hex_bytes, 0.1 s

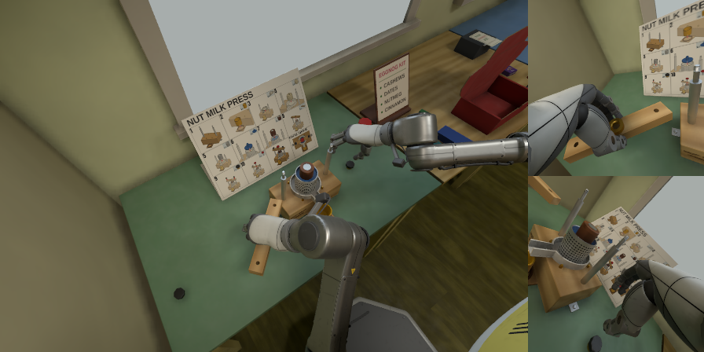R 218 669 533, -17 96 22, -88 -24 40, 59, tips 12 13 134, 26 88 135, 7 88 135, -11 44 71. L -40 628 253, -6 97 22, 96 11 -24, 29, tips 15 -26 134, 26 -71 135, 7 -71 135, -11 -47 60. Base. Camera 789, -6 83 56, 100 7 0

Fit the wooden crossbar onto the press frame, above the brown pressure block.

79178586580C7E97276F08008008008008008008008008008008008008BC8527A97CC8328E1DD77F48087FF800800800800800800800800800800800800
